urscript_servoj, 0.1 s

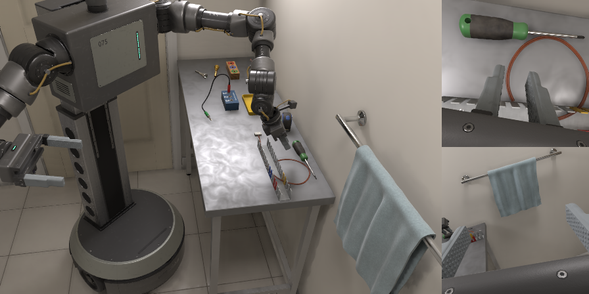R joints -1 56 50 124 -63 14 -98, 464 -443 1193, 81 58 -7, 58 -81 -1, 110. L joints 95 23 -118 88 -73 -23 18, 633 290 883, 38 33 -86, 66 -75 0, 26. Torso joints 736. Camera 1087 -760 1742, -45 64 -62, 80 60 3
servoj([-0.0254, 0.9703, 0.8789, 2.1602, -1.0926, 0.2488, -1.7053]) # right
rq_move(0) # right
servoj([1.6574, 0.3970, -2.0634, 1.5407, -1.2697, -0.4098, 0.3182]) # left
rq_move(195) # left
set_torso([0.736])

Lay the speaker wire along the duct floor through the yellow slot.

servoj([-0.0254, 0.9707, 0.8783, 2.1590, -1.0927, 0.2485, -1.7051]) # right
servoj([1.6630, 0.4089, -2.0666, 1.5550, -1.2700, -0.4040, 0.3258]) # left
